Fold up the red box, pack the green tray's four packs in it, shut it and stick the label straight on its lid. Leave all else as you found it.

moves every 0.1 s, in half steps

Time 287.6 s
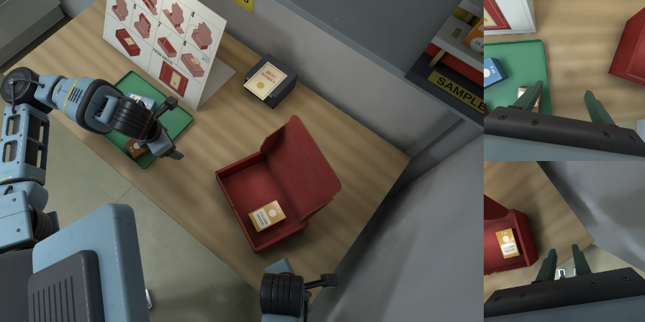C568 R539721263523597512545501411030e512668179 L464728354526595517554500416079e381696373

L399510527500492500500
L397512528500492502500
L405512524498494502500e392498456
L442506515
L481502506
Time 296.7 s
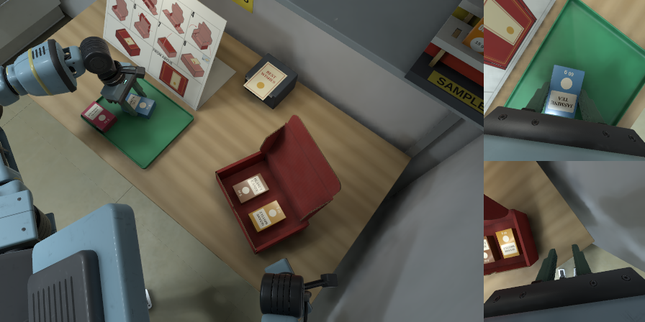C568 R539721263523597512545500411030e512668179 L434744393529595490467500406054e350694362

L507458497
L518420488500496500500
L540428474500486500500
L565456457500476500500
L583476445500470500500
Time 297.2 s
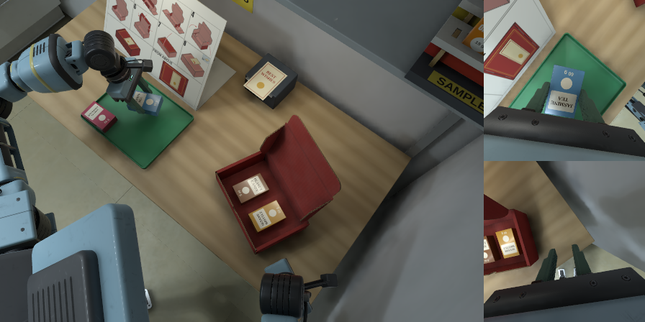C568 R539721263523597512545500411030e512668179 L445729386530595494480500402054e355694365

L592486440500466500500
L594490439500466500500
L596490439500466500500
L596490437500466500500
Re500500500 L596490437500468500500e603504517
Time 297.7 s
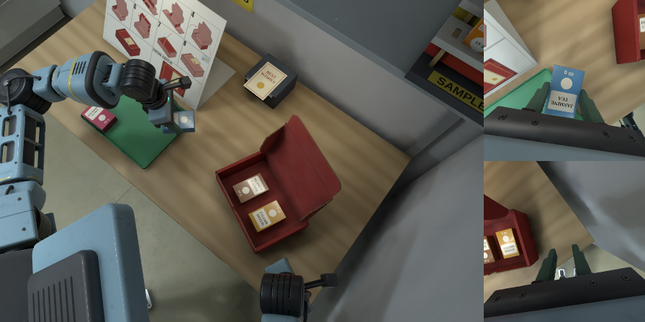C568 R539721263523597512545500411030e512668179 L470727369530595503511500401054e377696372

L596490437500468498500e606500510
L594488437502466498500e613496503
L589494432500466500500
L586492431500468500500
L581494425500474500500
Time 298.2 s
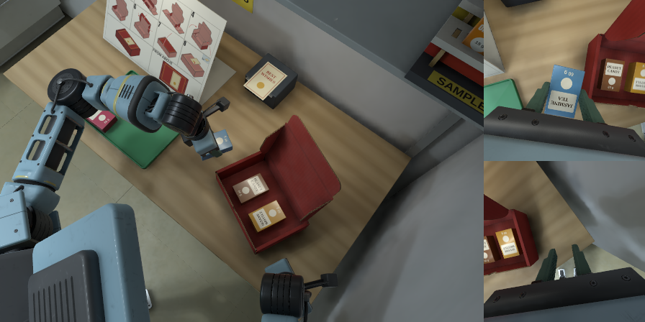C568 R539721263523597512545500411030e512668179 L495724351528595512540500409054e408696372

L576496420500482500500
L572498417502490498500e595492466
L569498414e588490461
L566498408e589492453
L563502404e586494447
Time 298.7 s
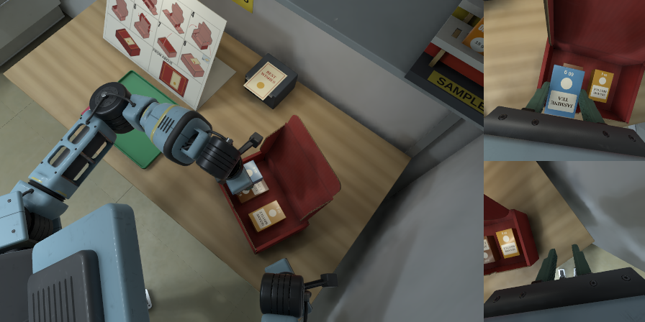C568 R539721263523597512545500411030e512668179 L514724327527595515546500411054e435694361

L561504403e582496441
L558506408e572496441
L550526429
L538548456
L521562482
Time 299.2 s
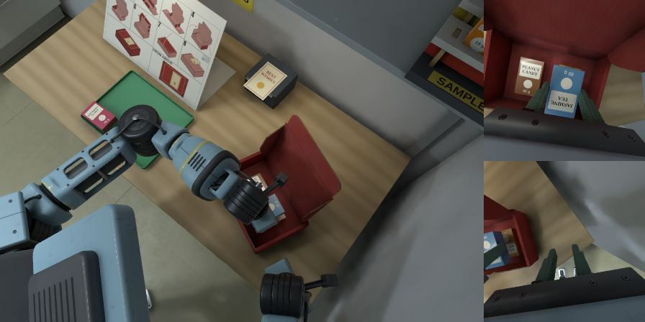C568 R539721262523597512545500411030e512668179 L527731308527595515546500411054e453695347

L509560496498500500513
L502536502
hold
L498500500
hold
hold
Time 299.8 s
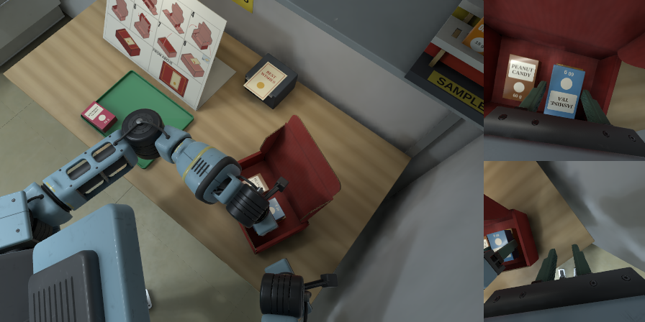C568 R539721262523597512545500411030e512668179 L528738308527595514546500411067e453700347

hold
L490460502
L478424510e490460510
L463434540e466464533
L451468573
